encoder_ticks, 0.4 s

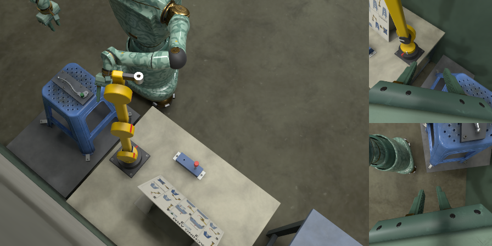R joints 121 64 -92 119 -110 115 -72, 430 -264 254, -1 11 -99, 100 2 -1, 30. L joints 129 34 -112 108 93 -97 126, 617 198 272, 66 27 -71, 35 -94 -3, 66. Torso joints 240. Base. Camera 1073 799 1877, -33 -14 -93, -55 84 7
3422,2774,1004,3407,801,3354,1228,30,3514,2435,773,3274,3106,940,3482,66,240,0,0,2048

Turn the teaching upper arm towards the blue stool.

3424,2774,1004,3407,801,3356,1227,30,3529,2549,731,3323,2890,941,3497,66,239,0,0,2048
